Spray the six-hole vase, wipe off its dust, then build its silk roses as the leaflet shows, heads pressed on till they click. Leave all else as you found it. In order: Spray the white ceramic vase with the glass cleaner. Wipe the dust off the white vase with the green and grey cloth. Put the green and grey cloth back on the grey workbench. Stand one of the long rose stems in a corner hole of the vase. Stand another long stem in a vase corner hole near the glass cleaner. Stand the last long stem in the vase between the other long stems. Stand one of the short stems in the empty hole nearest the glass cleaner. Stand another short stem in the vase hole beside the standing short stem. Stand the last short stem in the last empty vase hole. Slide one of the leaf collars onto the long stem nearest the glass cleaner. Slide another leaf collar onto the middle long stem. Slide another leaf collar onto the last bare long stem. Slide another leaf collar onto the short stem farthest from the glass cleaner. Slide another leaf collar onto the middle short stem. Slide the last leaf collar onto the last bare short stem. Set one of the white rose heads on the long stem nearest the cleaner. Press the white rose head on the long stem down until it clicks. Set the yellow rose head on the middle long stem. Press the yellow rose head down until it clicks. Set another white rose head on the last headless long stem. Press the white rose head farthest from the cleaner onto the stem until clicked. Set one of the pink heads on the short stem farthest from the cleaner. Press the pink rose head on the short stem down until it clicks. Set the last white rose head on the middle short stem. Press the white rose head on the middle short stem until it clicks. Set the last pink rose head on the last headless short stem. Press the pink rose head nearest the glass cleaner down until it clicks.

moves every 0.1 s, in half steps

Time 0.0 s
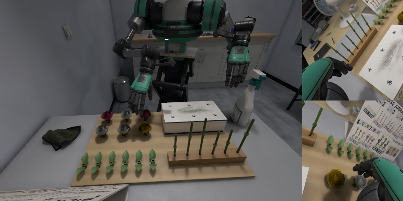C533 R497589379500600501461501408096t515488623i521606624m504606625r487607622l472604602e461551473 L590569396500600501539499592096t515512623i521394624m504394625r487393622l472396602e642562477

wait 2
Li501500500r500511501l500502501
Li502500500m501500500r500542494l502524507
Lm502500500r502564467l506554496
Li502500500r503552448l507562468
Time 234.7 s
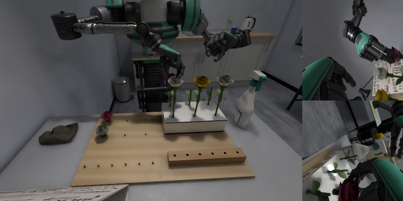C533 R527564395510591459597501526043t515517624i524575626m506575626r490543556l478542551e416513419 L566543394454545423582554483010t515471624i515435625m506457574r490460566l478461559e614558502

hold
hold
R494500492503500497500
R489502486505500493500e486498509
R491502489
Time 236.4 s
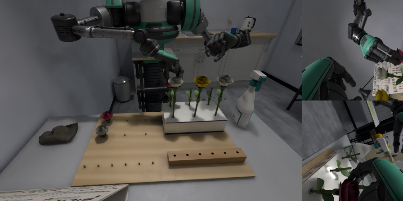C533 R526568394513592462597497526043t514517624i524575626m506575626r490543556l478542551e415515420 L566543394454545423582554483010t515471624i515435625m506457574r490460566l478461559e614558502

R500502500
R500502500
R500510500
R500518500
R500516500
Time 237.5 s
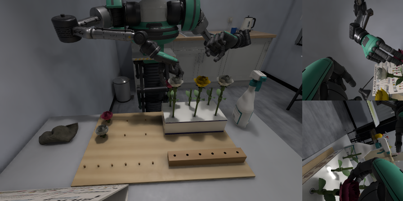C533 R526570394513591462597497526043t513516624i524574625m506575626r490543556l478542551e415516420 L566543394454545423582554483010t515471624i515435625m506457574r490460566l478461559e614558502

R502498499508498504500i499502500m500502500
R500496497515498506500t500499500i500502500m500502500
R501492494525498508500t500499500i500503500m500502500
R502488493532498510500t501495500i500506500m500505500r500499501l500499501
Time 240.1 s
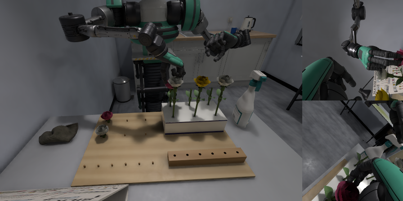C533 R526568394500600500596500529036t515520624i524570625m506573625r490540563l479539557e427515414 L565543394454545423582554483010t515471624i515435625m506457574r490460566l478461559e614558502

hold
hold
R500504500t500503500i500499500m500498500 L546500499
R500498500t501500500i500500501m500499500 L592500499
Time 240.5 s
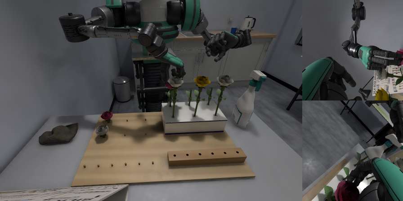C533 R526568394500600500596500529036t515520624i524571625m506573625r490541562l479539556e427515414 L569543394454545423583554483010t515471624i515435625m506457574r490460566l478461559e614558502

R503482500t500499500i500501500m500501500 L614500500e512488498
R496464501t500498500i500502500m500502500 L607498500
R470454501t500496500i500506500m500505500r500500501l500500501 L567498502
R440458503t500490500i500511500m500510500r500500502l500500502 L523498502
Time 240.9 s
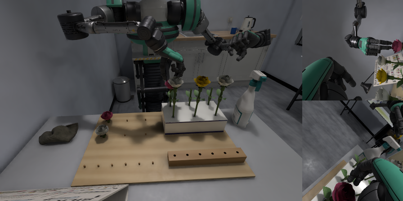C533 R525563394499600501596500530039t515519624i524572625m506574625r490541562l479539556e424513415 L589543394454545423582554483010t515471624i515435625m506457574r490460566l478461559e616556501

R411474506t500487500i500515500m500514500
R396492503497502500500r500500502l500500502e418490549
R394512494494506499500i500507500 L498500501502500499500
R399526484493512501500r500499501
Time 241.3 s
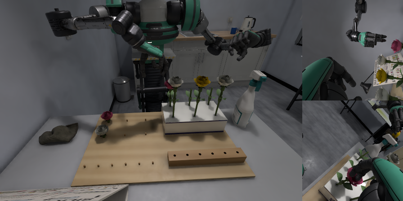C533 R503560393500600498596500527067t515506624i524588625m506588625r490541565l478539559e408511425 L589543394454546424582554483010t515471624i515435625m506457574r490460566l478461559e616556501

R407540475488516502500
R414550467483520501500
R417556462482522500500
R419558461482522500500
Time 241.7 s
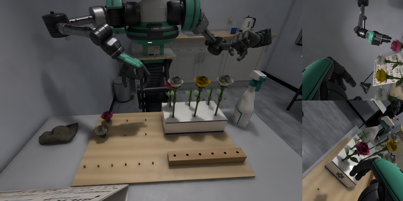C533 R487568388499599489599502515068t515505624i524588625m506589625r490540566l478539559e396514437 L589543394454546424583554483010t515471624i515435625m506457574r490460566l478461559e617556501

R420558462480522501500
R420558462480522501500e471498547
R420558462480522501500
R419556461480522501500r500500501
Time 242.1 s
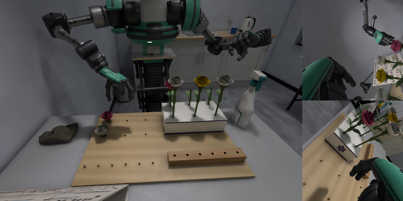C533 R467582377496596473600503497068t515505624i524588625m506589625r490540566l478539559e389514447 L589543394454546424583554483010t515471624i515435625m506457574r490460566l478461559e616556501

R419558461480522501500
R423556463479522499500
R437546471484518500500
R454532478490512500500
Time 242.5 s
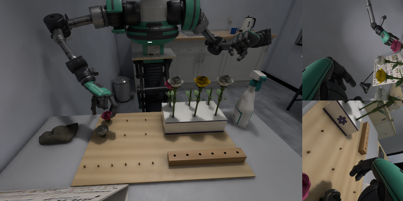C533 R453593370492592463598501482068t515505624i524588625m506589625r490540566l478539559e387516453 L589543394454546424583554483010t515471624i515435625m506457574r490460566l478461559e616556501

R475516489493506501500
R492506496
hold
hold
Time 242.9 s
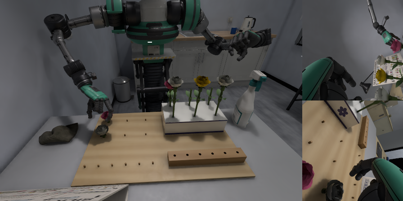C533 R448596367490591459598501478068t515505624i524588625m506589625r490540566l478539559e387516453 L589543394454546424583554483010t515471624i515435625m506457574r490460566l478461559e616556501

R504522492
R506544485t500504500i500496500m500497500
R504554486502502499500t500506500i500494500m500495500
R501548489t500506500i500494500m500495500
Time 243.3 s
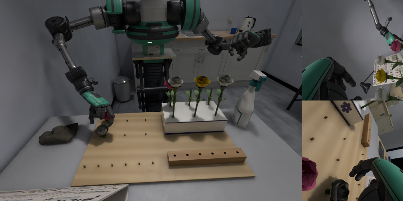C533 R449602366490591460598501478065t515507624i524587625m506587625r490540566l478539559e389520450 L589543394454546424583554483010t515471624i515435625m506457574r490460566l478461559e616556501

R501538494t500506500i500494500m500495500
R500524497i500495500m500495500 L500498500
R501512502t499504500i500495500m500495500
R498502501t499504500i500495500m500495500
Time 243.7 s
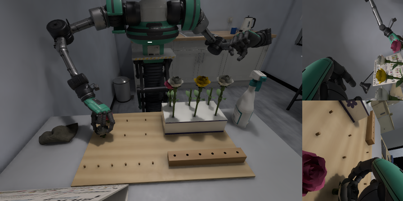C533 R449609364490591460597500478050t515514624i524579625m506580625r490540566l478539559e391523448 L589543394454546424583554483010t515471624i515435625m506457574r490460566l478461559e617556501

Rt500504500i500495500m500495500
Rt500499500i500501500m500495500
Rt500501500i499500500m500499500
Rt500507500i499497500m500498500r500500499
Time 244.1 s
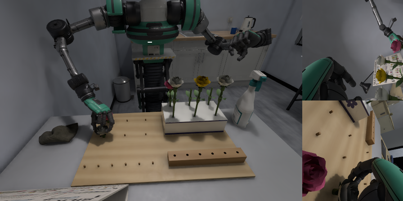C533 R449609365490591460597500478048t515514624i524577625m506576625r490540566l478539559e391523448 L589543394454546424583554483010t515471624i515435625m506457574r490460566l478461559e617556501

Rt501514499i499494500m500496499r500500497l501500497
Rt501516498i500493499m500494498
Rt501514498i500493499r500500497
Rt500515498i499490499m500491498r500500497l501500498
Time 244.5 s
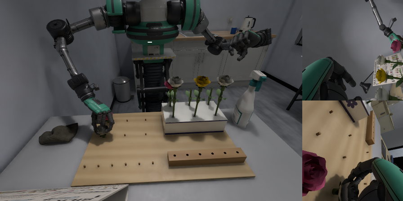C533 R449609365490591460597500478045t515517624i524577625m506577625r490540563l479539557e391523448 L589543394454546424583554483010t515471624i515435625m506457574r490460566l478461559e617556501

R500498500t501518497i499489499m500490498r500500497l500500498
R500488500t502528493i498484497m500485496r500500497l500500498
R500474500t502532491i498483496m500484495r500500497l500500498e494484502
R500452500t502533491i498482496m499483495l500501498e491474505
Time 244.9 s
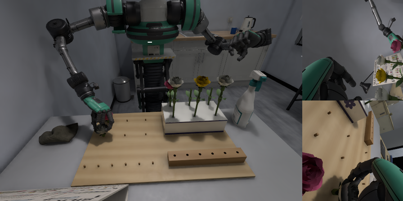C533 R449608364491591460597500477043t515517624i524575626m506576625r491540560l479540554e390521448 L589543394454546424583554483010t515471624i515435625m506457574r490460566l478461559e617556501

R503430503500498500500r500501498l500501498
R514414507500496500500t503532491r499501498l500501498
R528410516500494500500
R548420527500488500500
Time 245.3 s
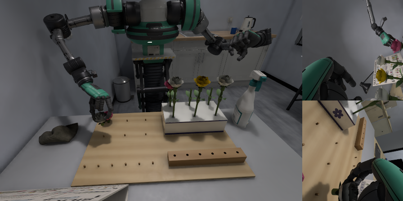C533 R452590366491591459598500480042t514518624i524575626m505575625r490540557l479541552e387515452 L589543394454546424583554483010t515471624i515435625m506457574r490460566l478461559e617556501

R567434538502482499500r500501499l500501499
R577444543502480499500
R577446543500480500500
R578448545500480500500r500502499
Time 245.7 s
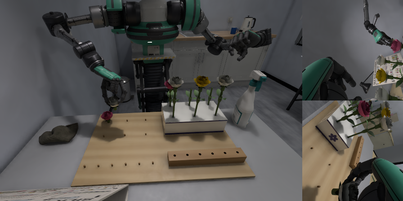C533 R467577375497591458600500493042t514518624i524575626m505575625r490541557l478542551e387513452 L589543394454546424583554483010t515471624i515435625m506457574r490460566l478461559e617556501

R580448543502480499500
R580446543502480499500
R578446545500480500500e516492469
R578446545500482500500e519488464
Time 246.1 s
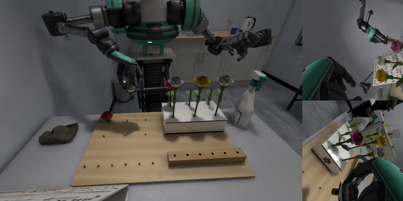C533 R484565384503591458600500508042t514518624i524575626m505575625r490543556l478542551e390512446 L589543394454546424583554483010t515471624i515435625m506457574r490460566l478461559e617556501

R578448542502482499500e524488457
R581452539502482499500
R588456534500482500500
R593464528500486500500
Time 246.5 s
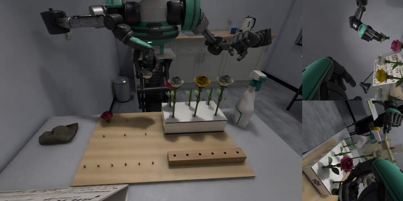C533 R502555393509591459598500521042t514518624i524575626m505575625r490543556l478542551e397510436 L589543394454546424583554483010t515471624i515435625m506457574r490460566l478461559e617556501

R597474521502490499500
R603482511e577492429
R605490505500496500500e586490432
R604496500499498498500e591494441
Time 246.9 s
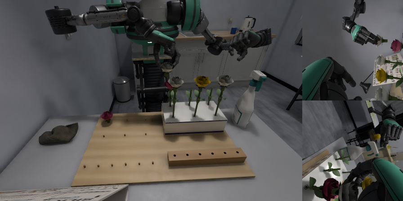C533 R520551396511591460597500526042t514518624i524575626m505575625r490543556l478542551e413509421 L589543394454546424583554483010t515471624i515435625m506457574r490460566l478461559e617556501

R604500497
R601508497i497481495m501485495
R594522498
R568546498
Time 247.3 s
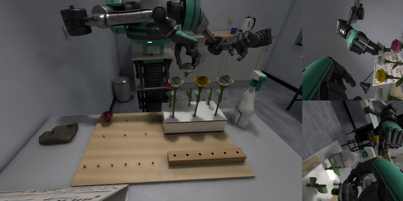C533 R545553396511591460596500526042t514518624i524575626m506575625r490543556l478542551e433510411 L589543394454546424583554483010t515471624i515435625m506457574r490460566l478461559e617556501

R541564500
R517554499
R504530499
hold
